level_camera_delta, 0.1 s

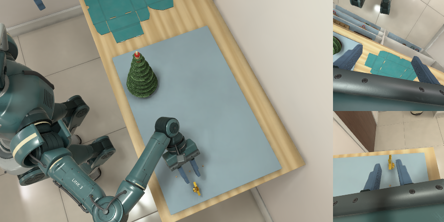R 83 996 116, 40 64 -65, -85 0 -52, 34. L -450 771 689, 0 100 0, -58 0 82, 110. Base. Camera 1116, 0 94 33, 100 0 0

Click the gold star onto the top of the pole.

R518515473500512499500 L500500500 B500500500
